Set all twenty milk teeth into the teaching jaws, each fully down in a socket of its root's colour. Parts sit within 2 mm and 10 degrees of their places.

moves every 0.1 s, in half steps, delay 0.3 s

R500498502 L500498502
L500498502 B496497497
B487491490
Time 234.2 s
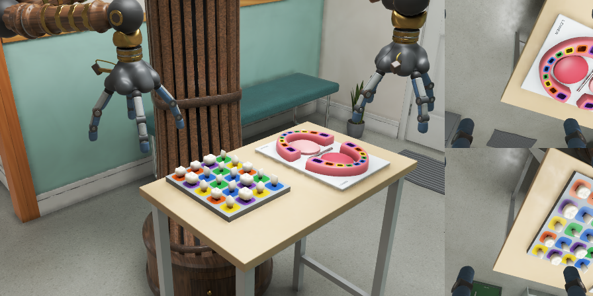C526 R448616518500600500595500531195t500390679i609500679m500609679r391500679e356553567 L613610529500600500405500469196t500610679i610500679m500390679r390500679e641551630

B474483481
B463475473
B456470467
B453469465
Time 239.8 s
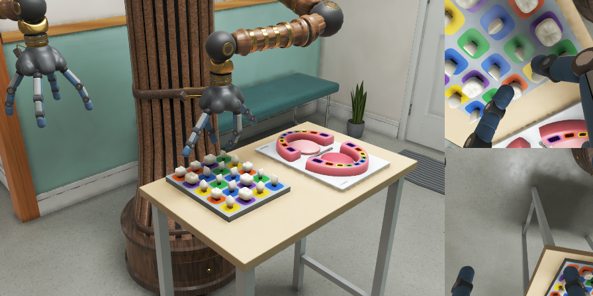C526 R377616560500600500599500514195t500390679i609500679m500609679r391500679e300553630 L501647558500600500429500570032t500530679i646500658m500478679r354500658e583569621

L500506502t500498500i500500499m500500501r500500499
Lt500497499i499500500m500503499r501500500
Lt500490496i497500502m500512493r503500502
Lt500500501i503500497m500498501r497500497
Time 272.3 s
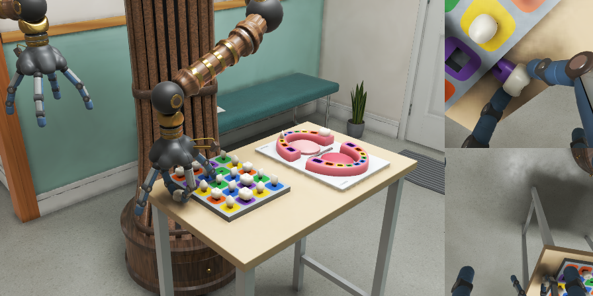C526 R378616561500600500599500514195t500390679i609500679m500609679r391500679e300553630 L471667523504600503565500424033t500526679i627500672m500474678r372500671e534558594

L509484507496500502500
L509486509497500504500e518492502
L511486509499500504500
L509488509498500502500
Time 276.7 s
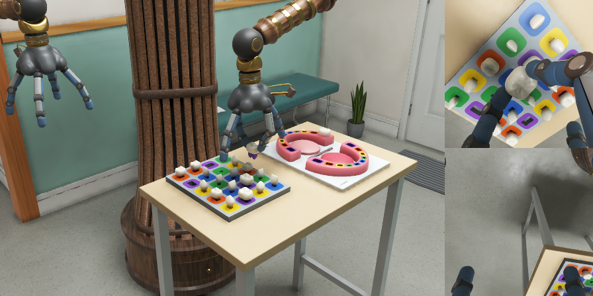C526 R378616561500600500599500514195t500390679i609500679m500609679r391500679e300553630 L526640546507599492567489426031t500525678i616500677m500474679r384500677e591534618

L595500534498498496500e543488555
L595498532498498496500e541488557
L593500535497498494500e540490560
L587504533495498495500e533496554
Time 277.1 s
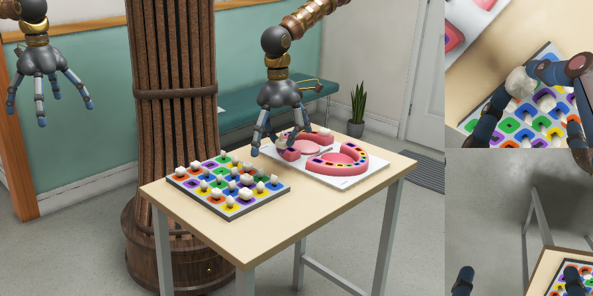C526 R378616561500600500599500514195t500390679i609500679m500609679r391500679e300553630 L548641553510599490567486427031t500525678i616500677m500474679r384500677e604531631

L576508529496498497500e526494545
L555512521498498496500e516500530
L532512514e508506515
L513508506498500498500
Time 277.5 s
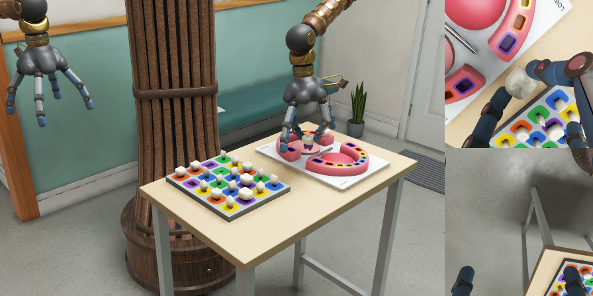C526 R378616561500600500599500514195t500390679i609500679m500609679r391500679e300553630 L567641560513598487567481428031t500525678i616500677m500474679r384500677e613529646

hold
hold
hold
L500498502
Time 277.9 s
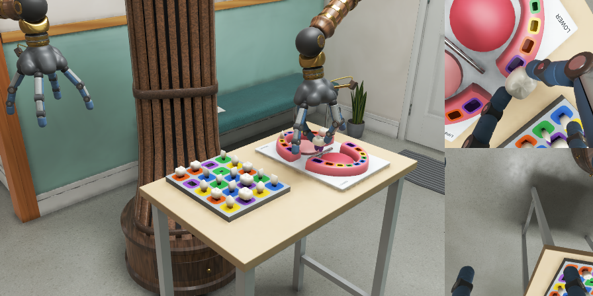C526 R378616561500600500599500514195t500390679i609500679m500609679r391500679e300553630 L574644563514598485567479429031t500525678i616500677m500474679r384500677e616529651

hold
L500504502499498504500
L500516500495498511500
L502526500496498513500
L502530502
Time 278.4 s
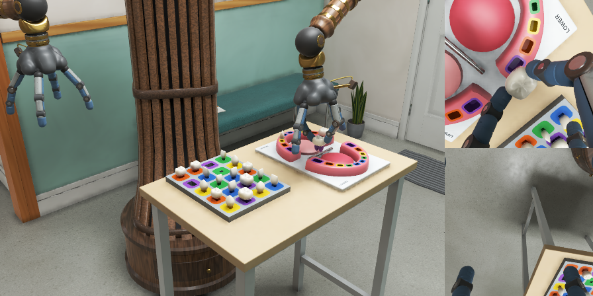C526 R378616561500600500599500514195t500390679i609500679m500609679r391500679e300553630 L574644563513598485568480429031t500525678i616500677m500474679r384500677e616529652

L500528502
L498524502
L499522504
L500518504
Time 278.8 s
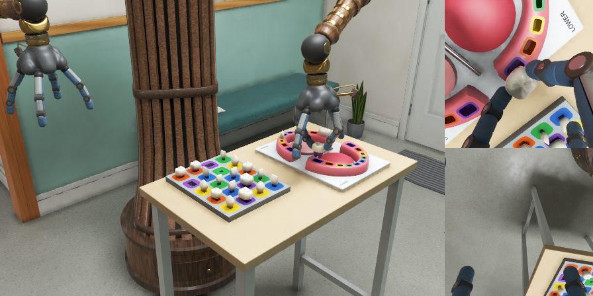C526 R378616561500600500599500514195t500390679i609500679m500609679r391500679e300553630 L574651562508598483570483430031t500525678i616500677m500474679r384500677e617535654

L500516502
L500516502
L500518502
L498518500
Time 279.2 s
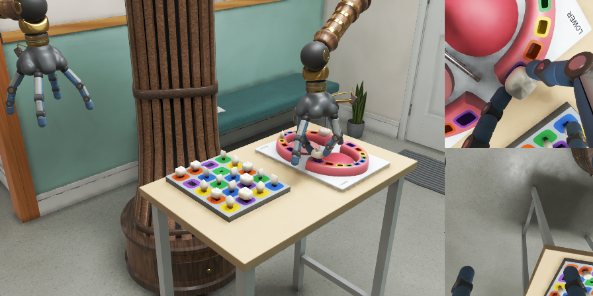C526 R378616561500600500599500514195t500390679i609500679m500609679r391500679e300553630 L574655562508598483570482430031t500525678i616500677m500474679r384500677e617538654

L498514500
hold
L500506502
hold
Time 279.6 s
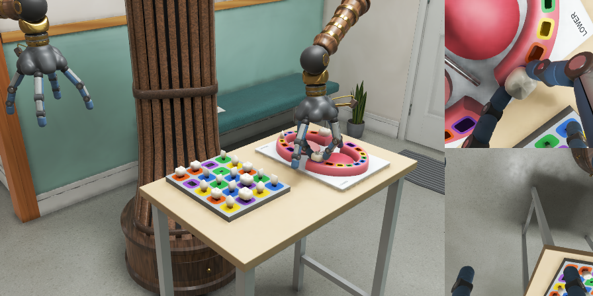C526 R378616561500600500599500514195t500390679i609500679m500609679r391500679e300553630 L574658562508598483569482430031t500525678i616500677m501475678r384500677e616540654

hold
L500502502t500495498m499507497
L500496502t500499500m500500501
L500488502506500503500t500501500m500499500
L502478500515502508500t500502500m500499500e491480477
L499462494522504511500t500502499m500499499
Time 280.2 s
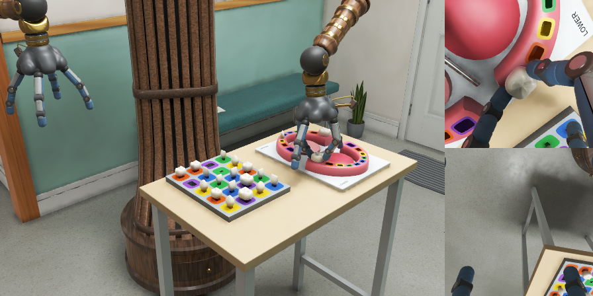C526 R378616561500600500599500514195t500390679i609500679m500609679r391500679e300553630 L574658562508598483569482430032t500526678i616500677m500474678r384500677e616540654

L497450490524504511500t500503499m500498499
L497464494515502506500t500503500i514500493m500496500r487500493
Lt500503501i520500488r483500490
Li521500487r483500490
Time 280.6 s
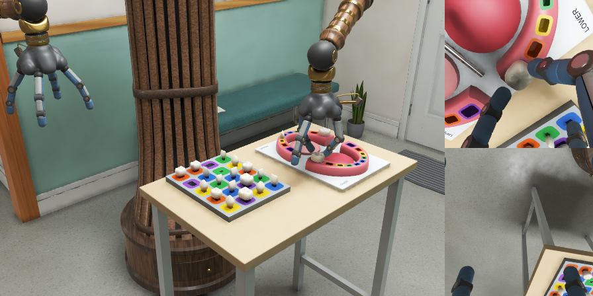C526 R378616561500600500599500514195t500390679i609500679m500609679r391500679e300553630 L574650562501600498569498427037t500528678i616500677m500472678r384500677e614535649

Li517500488r484500489
Lt500498500i513500490m500502500r485500489
Lt500492500m500508500
Lt500488500m500512500
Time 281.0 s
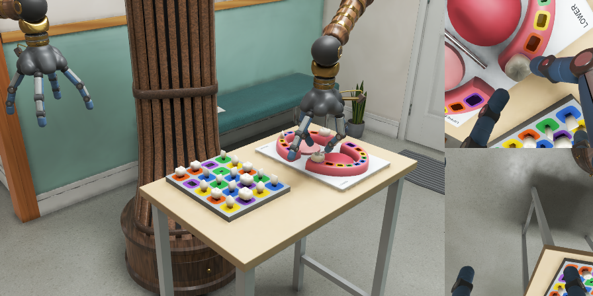C526 R378616561500600500599500514195t500390679i609500679m500609679r391500679e300553630 L574649561500600500569500427042t500531679i639500664m500469679r365500666e614535648

Lt500488500m500512500
Lt500488500m500513500
Lt500497499i499500500m500505498
Lt500499500i499500500m500502500
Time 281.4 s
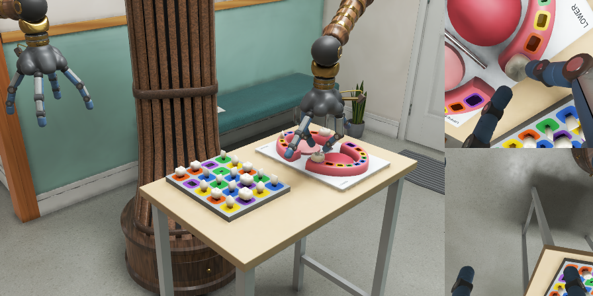C526 R378616561500600500599500514195t500390679i609500679m500609679r391500679e300553630 L574649561500600500569500427021t500520679i646500658m500479679r355500658e614535648

Lt500499500i500500499m500502499
Lt500494498i499500501m500508497r501500501
Lt500498500i501500499m500502500r500500499
Lt500499499i501500500m500502499
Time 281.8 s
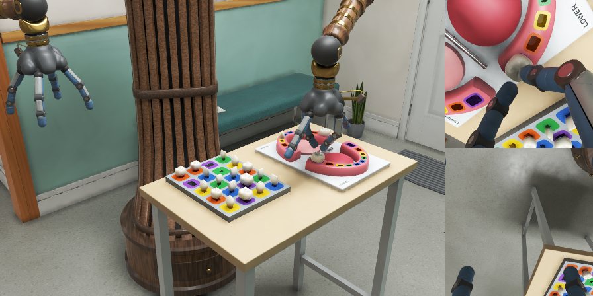C526 R378616561500600500599500514195t500390679i609500679m500609679r391500679e300553630 L574649561500600500569500427011t500515679i645500658m500485679r354500658e614535648

Lt500496498i498500502m500505497r502500501
Lt500499500i500500501m500501500r497500497
Lt500497499i496500503m500505498r497500497
Lt500495497i492500506m500508495r501500500
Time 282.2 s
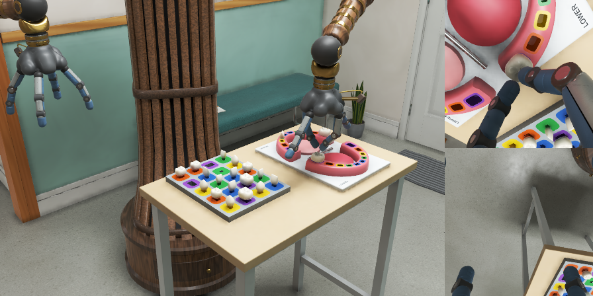C526 R378616561500600500599500514195t500390679i609500679m500609679r391500679e300553630 L574649561500600500569500427002t500511677i646500658m500490677r359500662e614535648

Lt500503501i502500499m500496502r494500495
Lt500503502m500495503r494500495
Lr495500495
L498506500r495500496
L498512500
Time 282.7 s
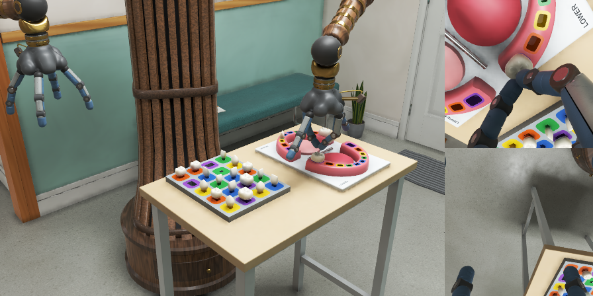C526 R378616561500600500599500514195t500390679i609500679m500609679r391500679e300553630 L574649561500600500569500427000t500510677i640500662m500493675r363500665e614535648

L500514502500500502500
L502514502
L502512502500500500500
L500508502
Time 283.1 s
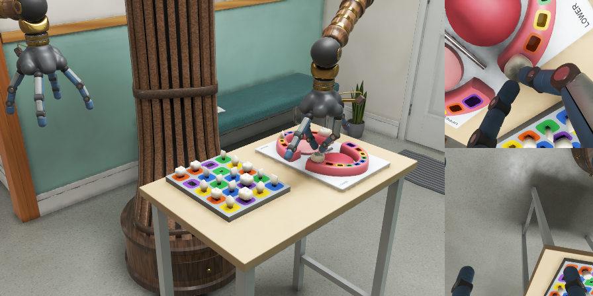C526 R378616561500600500599500514195t500390679i609500679m500609679r391500679e300553630 L573651561500600500569500427005t500512679i646500658m500488678r355500658e614536647

L500508502m500499501
L500508502
L500508502m500498502
L500504502m500497502
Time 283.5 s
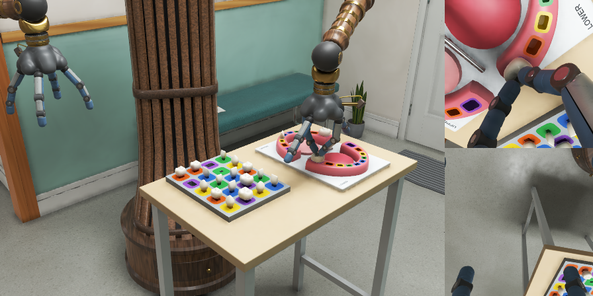C526 R378616561500600500599500514195t500390679i609500679m500609679r391500679e300553630 L573653561499600500569500427004t500512679i646500658m500489678r354500658e613538647

L498494502m500496503
L498482502m500495503e497488492
L500468502e500480496
L500462504m500500499e502478500
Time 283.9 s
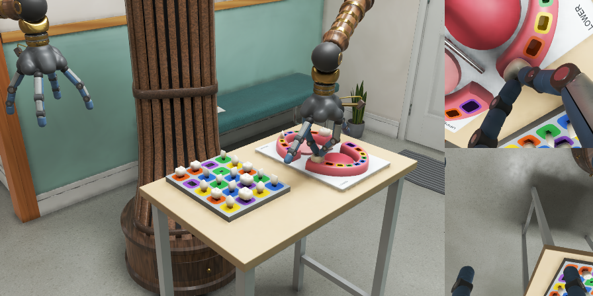C526 R378616561500600500599500514195t500390679i609500679m500609679r391500679e300553630 L573653561499600500569500427003t500512679i646500658m500490678r354500658e613538647

L500474504m500501499
hold
hold
hold
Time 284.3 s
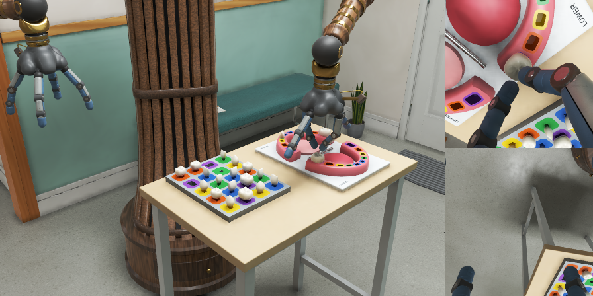C526 R378616561500600500599500514195t500390679i609500679m500609679r391500679e300553630 L573647561500600500569500427006t500512679i646500658m500487679r354500658e614533648

hold
hold
L500496502t500506500m500495500
L500492502t500507500m500493500
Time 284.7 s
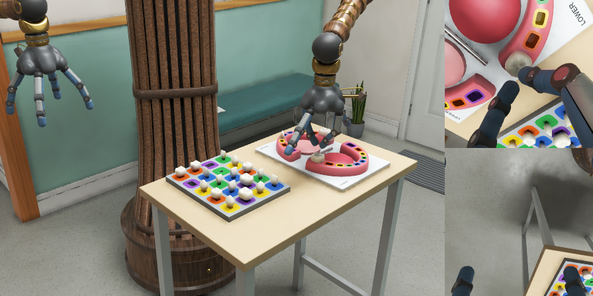C526 R378616561500600500599500514195t500390679i609500679m500609679r391500679e300553630 L573647561500600500569500427006t500512679i646500658m500487679r354500658e614533648

L500486502m500494500
L496482502500498500500
L480482501500490500500
L459484497500480500500
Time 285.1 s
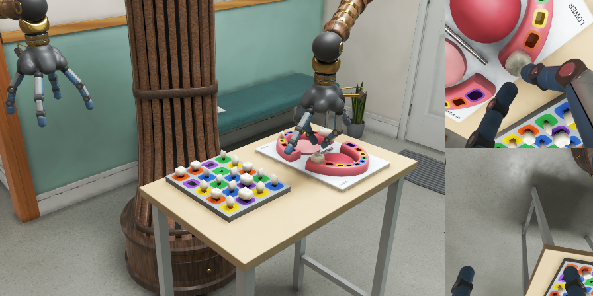C526 R378616561500600500599500514195t500390679i609500679m500609679r391500679e300553630 L573646561500600500569500427016t500518679i646500658m500483679r354500658e614533648

L441490493500472500500e479496462
L430496491500468500500e474504457
L426498491500466500500e472508455
L429498493500466500500
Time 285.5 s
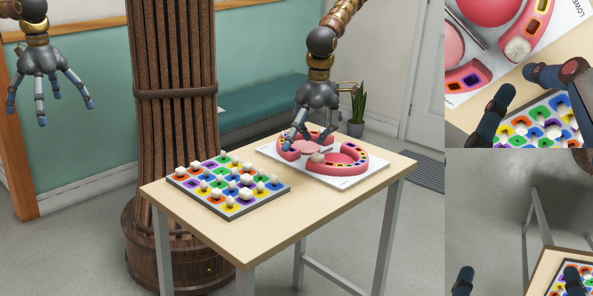C526 R378616561500600500599500514195t500390679i609500679m500609679r391500679e300553630 L565642560500600500578500438019t500519679i646500658m500481679r354500658e612531645

L429498493500466500500
L429498493500466500500
L429500493500466500500
L429498493500466500500e464512456
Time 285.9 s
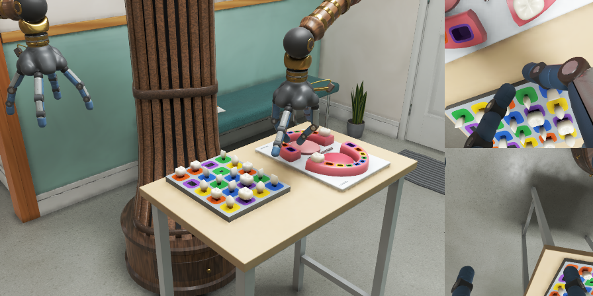C526 R378616561500600500599500514195t500390679i609500679m500609679r391500679e300553630 L551642558500600500590500457019t500519679i646500658m500481679r354500658e608532638

L429498493500466500500e464508458
L429498493500466502500e463512458
L429500493500466502500e461516459
L428498491500466500500e459514459
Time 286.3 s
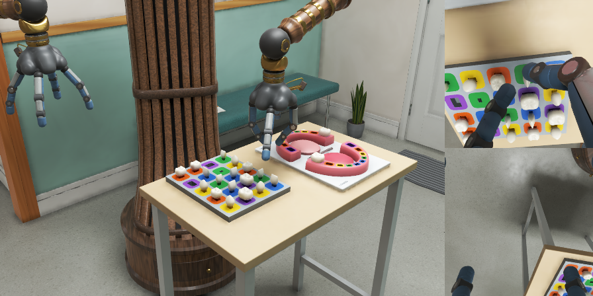C526 R378616561500600500599500514195t500390679i609500679m500609679r391500679e300553630 L535642556500600500598500483019t500519679i646500658m500481679r354500658e602535629

L429498493500466500500e454516457
L429500493500466500500e455518461
L429502493498466500500e453518462
L431502493498466500500e453514464
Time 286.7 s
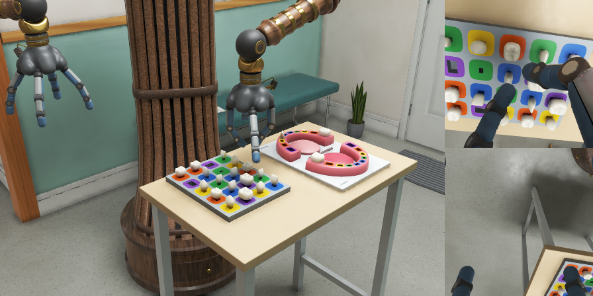C526 R378616561500600500599500514195t500390679i609500679m500609679r391500679e300553630 L519642553500600501600500510019t500519679i646500658m500481679r354500658e594537621

L433506492500466500500
L433512492500466500500
L437528496498466500500
L447536495498466502500
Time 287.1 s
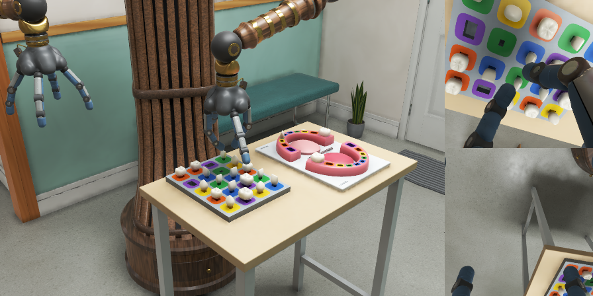C526 R378616561500600500599500514195t500390679i609500679m500609679r391500679e300553630 L501643551500600500592499539019t500519679i646500658m500481679r354500658e581541610

L468538498500472502500e466528484
L486532500500478500500e479520493
L496518502498488500500
hold
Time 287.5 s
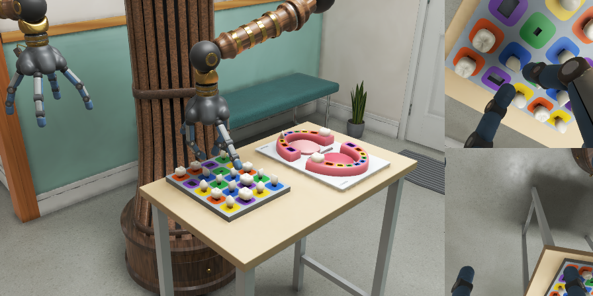C526 R378616561500600500599500514195t500390679i609500679m500609679r391500679e300553630 L490651549500600501580499561019t500519679i646500658m500481679r354500658e572547605

hold
L502498502
L502500502
L500506500
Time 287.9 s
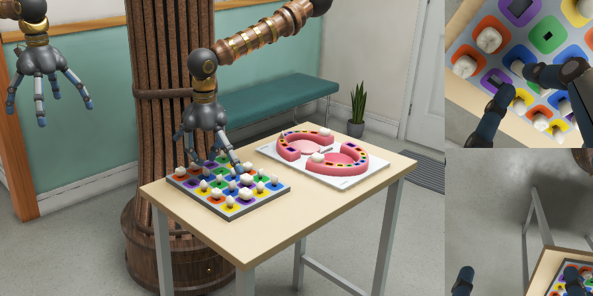C526 R378616561500600500599500514195t500390679i609500679m500609679r391500679e300553630 L489653549500600500576500565019t500519679i646500658m500481679r354500658e571549605

L500512498
L500518500
L500524502
L500528504
L502526504
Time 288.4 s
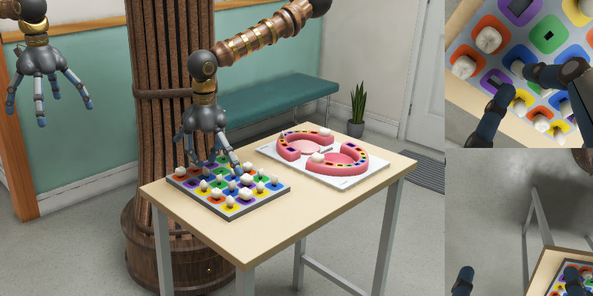C526 R378616561500600500599500514195t500390679i609500679m500609679r391500679e300553630 L489655548500600500576500565019t500519679i646500658m500481679r354500658e570551605

L504518503
L505510505
hold
hold
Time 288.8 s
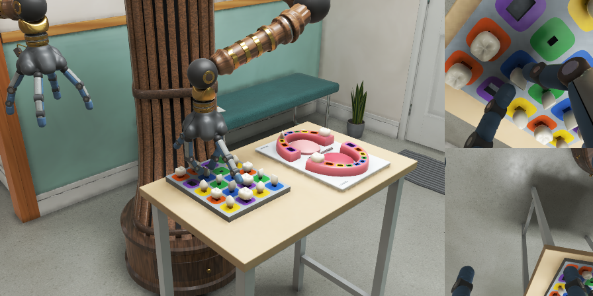C526 R378616561500600500599500514195t500390679i609500679m500609679r391500679e300553630 L489661549500600500576500565019t500519679i646500658m500481679r354500658e569555606

hold
Lt500495500m500505500
hold
Lt500495500m500505500
Lt500495500m500506500
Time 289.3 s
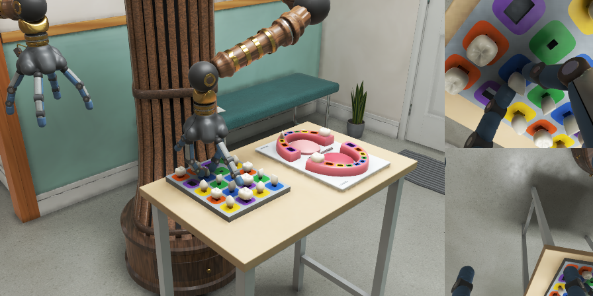C526 R378616561500600500599500514195t500390679i609500679m500609679r391500679e300553630 L489662549500600500576500565018t500518679i646500658m500481679r354500658e569555606

Lt500497498m500505497r501500501
Lt500494496i495500505m500510493r505500504
Lt500491493i492500506m500516489r507500506
Lt500490494i492500506m500514491r508500506
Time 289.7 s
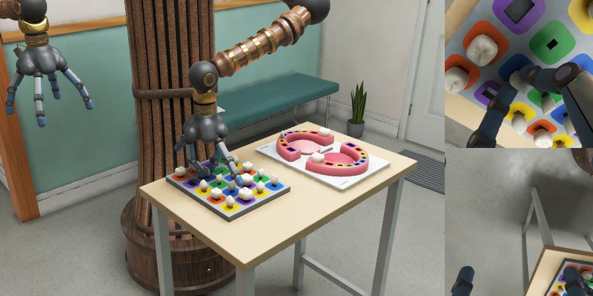C526 R378616561500600500599500514195t500390679i609500679m500609679r391500679e300553630 L489662549500600500576500565010t500514680i646500658m500485680r354500658e569555606

L502496502i492500506r508500506
L502494502i492500506m500513493r508500506
L502490502i492500505r508500505e495492495
L500488504i492500505r508500505
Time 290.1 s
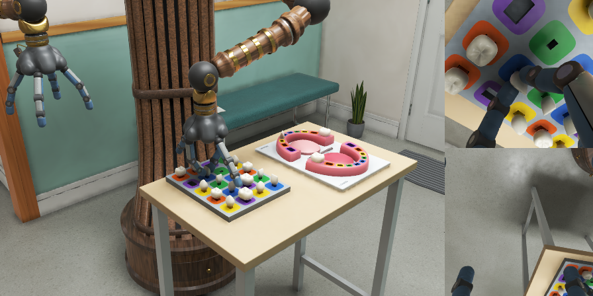C526 R378616561500600500599500514195t500390679i609500679m500609679r391500679e300553630 L489662549500600500576500565008t500514678i637500665m500486678r363500665e569555606

L500484504i492500505r508500505
L502480502i492500505m500514492r508500505
L504466501500504500500i491500505r509500505
L504448501500514500500
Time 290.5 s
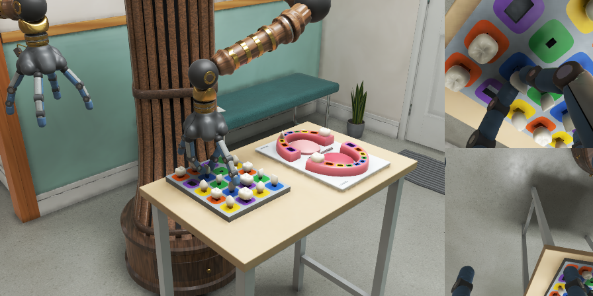C526 R378616561500600500599500514195t500390679i609500679m500609679r391500679e300553630 L489660549500600500576500565008t500514678i628500670m500486678r371500670e570553606

L511434511500522500500i495500502r505500502e518458502
L530432529500530500500i496500502r504500502e536450512
L548444544500534500500e554458527
L560464557502534502500e561470539
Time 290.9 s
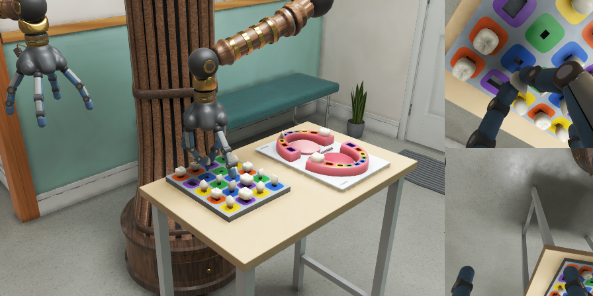C526 R378616561500600500599500514195t500390679i609500679m500609679r391500679e300553630 L490649550500600500582500557008t500514678i618500676m500486678r381500676e573547606

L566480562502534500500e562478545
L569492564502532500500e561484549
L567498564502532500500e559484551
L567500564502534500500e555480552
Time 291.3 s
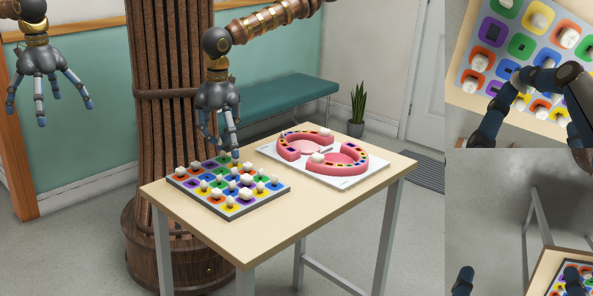C526 R378616561500600500599500514195t500390679i609500679m500609679r391500679e300553630 L500641559500600500593500537008t500514678i616500677m500486678r384500677e583539612

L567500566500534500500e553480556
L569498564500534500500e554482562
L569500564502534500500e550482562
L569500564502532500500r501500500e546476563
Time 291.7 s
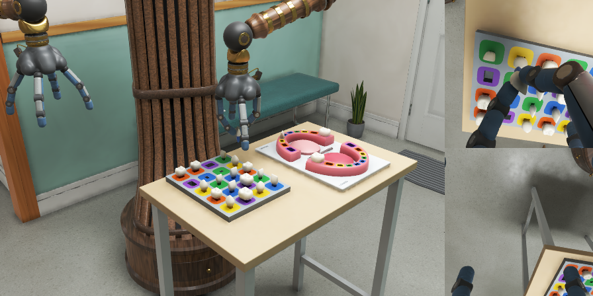C526 R378616561500600500599500514195t500390679i609500679m500609679r391500679e300553630 L517640575500600499600500508008t500514678i616500677m500486678r384500677e600533627

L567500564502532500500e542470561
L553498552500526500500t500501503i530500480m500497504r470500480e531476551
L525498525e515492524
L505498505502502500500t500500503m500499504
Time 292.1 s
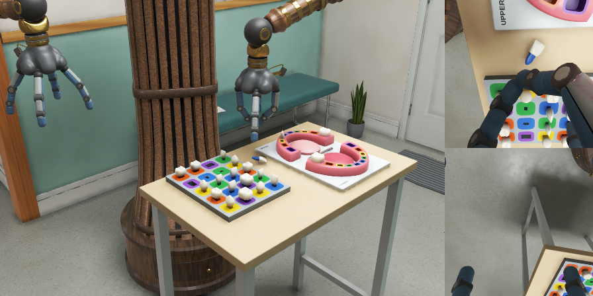C526 R378616561500600500599500514195t500390679i609500679m500609679r391500679e300553630 L532640589500600500598500482000t500509675i616500677m500493674r385500677e611528643

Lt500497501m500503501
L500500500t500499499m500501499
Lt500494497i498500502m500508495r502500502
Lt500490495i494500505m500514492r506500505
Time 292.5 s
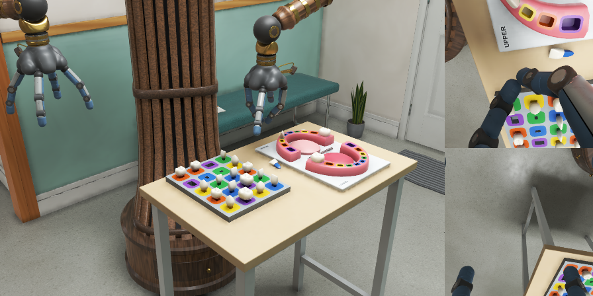C526 R378616561500600500599500514195t500390679i609500679m500609679r391500679e300553630 L535640592499600500597501476000t500510679i644500659m500490679r356500659e613527646

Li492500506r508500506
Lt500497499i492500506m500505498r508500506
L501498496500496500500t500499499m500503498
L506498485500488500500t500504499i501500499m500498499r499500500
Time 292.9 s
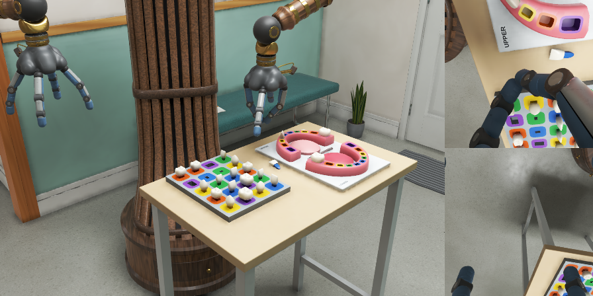C526 R378616561500600500599500514195t500390679i609500679m500609679r391500679e300553630 L535640592500600500597500477000t500507678i642500661m500492678r358500661e613527646

L511500472500480500500t500512501i507500495m500491499r493500495
L515500462498472500500t500513501i508500494m500488500r491500493
L516498454498466500500t500508500i507500495
L518500453500466500500i504500497m500494501
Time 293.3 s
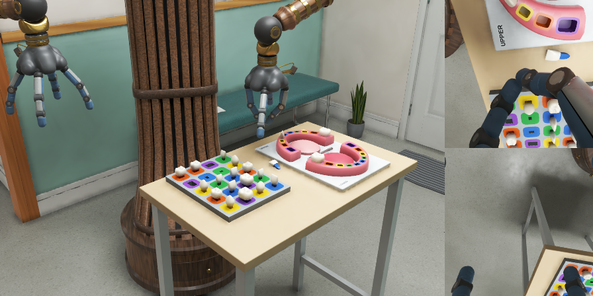C526 R378616561500600500599500514195t500390679i609500679m500609679r391500679e300553630 L536640590500600501599500483000t500510678i637500664m500491678r362500664e613527646

L518502453500466500500m500498501e487508479
L518508453498466498500t500499500e487510479
L515518458498466498500m500501500
L512530466500466500500m500501500
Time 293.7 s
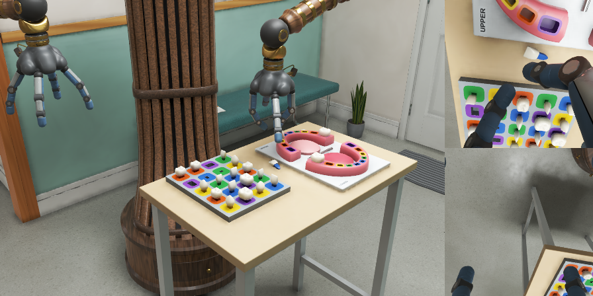C526 R378616561500600500599500514195t500390679i609500679m500609679r391500679e300553630 L540641578499600501599501512020t500520679i646500658m500480679r355500658e612530643

L511538476500468500500
L506538487498472500500
L501528496498480498500
L500514502
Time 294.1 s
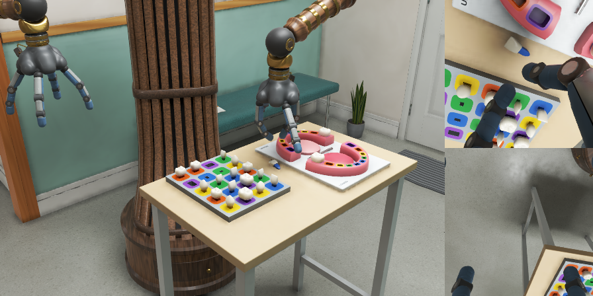C526 R378616561500600500599500514195t500390679i609500679m500609679r391500679e300553630 L543647570500600501593500537019t500519679i646500658m500481679r355500658e609536640

L500502502
hold
hold
L500516504500508502500t500499500m500501500
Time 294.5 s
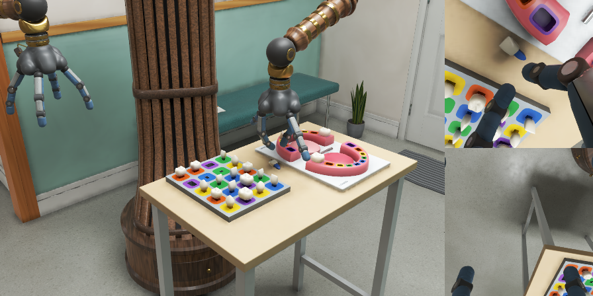C526 R378616561500600500599500514195t500390679i609500679m500609679r391500679e300553630 L543651569500600500589500545019t500519679i646500658m500481679r355500658e609540640

L500534504500516502500t500496498i498500501m500506497r502500502e493516493
L502548504502522502500t500498500i500500499m500502500r499500500e486524486
L502552502504524501500t500498499i500500499m500504498r501500500e484528484
L500546502502522502500t500495498i495500504m500508496r503500503
L500534502500518500500t500501501i501500500m500499501r499500499
